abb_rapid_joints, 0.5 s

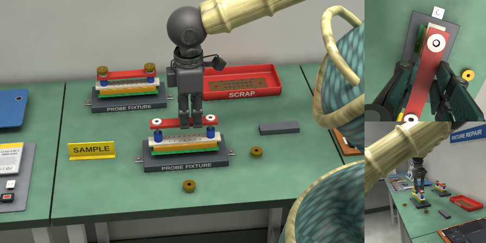R joints 130 35 54 111 -62 -71 1, 671 -112 119, -1 0 -100, -86 51 0, 25. Torso joints 478. Camera -243 524 963, 66 -44 -61, -57 -82 -3
MoveAbsJ [130.1,35.1,53.9,111.4,-62.2,-70.7,1.4], vmax, fine, tool0;
g_MoveTo 25.4;
Set_torso [478.3];

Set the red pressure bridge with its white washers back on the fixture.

MoveAbsJ [129.8,35.0,53.4,111.7,-62.7,-70.0,1.6], vmax, fine, tool0;
g_MoveTo 17.7;
